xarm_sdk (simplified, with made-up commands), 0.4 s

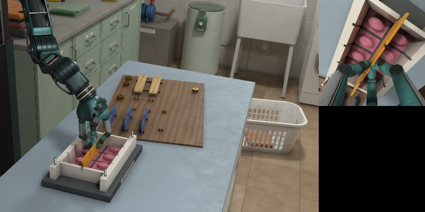R 514 -365 83, 9 2 -100, -100 -1 -9, 0, tips 0 -11 153, 6 3 151, -7 4 151. Base. Camera 984 -1466 800, -22 87 -44, 96 28 8
arm.set_servo_cartesian([514.1, -364.7, 82.6, -174.6, 1.1, -89.4])
arm.set_gripper_position(3)
arm.move_thumb(0.0, -11.3, 152.8)
arm.move_index(5.7, 3.3, 151.1)
arm.move_middle(-6.8, 3.9, 150.7)
base.move(0.0, 0.0, 0.0)

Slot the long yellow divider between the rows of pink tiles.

arm.set_servo_cartesian([514.0, -364.2, 63.7, -175.2, 1.6, -89.1])
arm.set_gripper_position(11)
arm.move_thumb(0.0, 5.8, 143.3)
arm.move_index(-9.3, -6.7, 141.1)
arm.move_middle(8.2, -6.1, 139.8)
base.move(0.1, 0.0, 0.0)
